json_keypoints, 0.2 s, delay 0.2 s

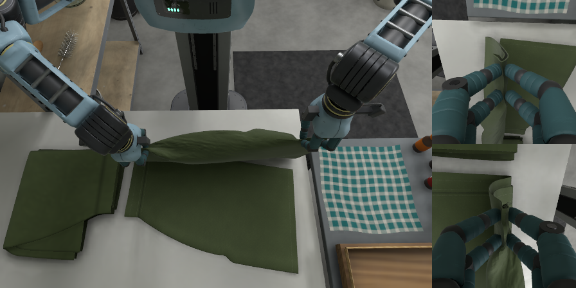R 475 -127 147, -24 -2 -97, -97 -8 25, 2, tips 18 -10 130, 19 8 132, -19 8 132, -19 -9 131. L 469 284 245, 0 -1 -100, 100 8 0, 0, tips 18 7 132, 19 -9 132, -19 -8 132, -19 9 132. Base. Camera 737 89 790, -41 -3 -91, -5 100 0
{"right": {"points": [504.0, -124.1, 263.6, 485.2, -126.0, 144.6, 464.1, -127.7, 150.0], "thumb": [18.2, -9.7, 130.4], "index": [18.6, 8.3, 132.3], "middle": [-18.6, 7.6, 131.9], "ring": [-18.6, -9.3, 131.5]}, "left": {"points": [468.6, 285.3, 365.3, 478.8, 284.8, 245.3, 458.8, 283.2, 245.3], "thumb": [18.2, 7.3, 131.6], "index": [18.6, -8.5, 131.6], "middle": [-18.6, -7.9, 132.1], "ring": [-18.6, 9.0, 131.7]}, "base": [0.0, 0.0, 0.000]}

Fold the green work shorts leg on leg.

{"right": {"points": [491.3, -107.2, 263.6, 471.3, -108.7, 144.8, 452.0, -110.5, 149.8], "thumb": [18.3, 19.0, 112.4], "index": [18.6, -34.5, 96.4], "middle": [-18.6, -33.1, 97.3], "ring": [-18.6, 31.8, 98.1]}, "left": {"points": [451.1, 301.3, 367.6, 460.9, 301.7, 247.6, 441.0, 299.7, 247.6], "thumb": [19.1, -24.2, 110.8], "index": [18.6, 33.8, 96.9], "middle": [-18.6, 34.4, 96.5], "ring": [-18.6, -32.6, 97.9]}, "base": [5.0, -7.7, -0.024]}
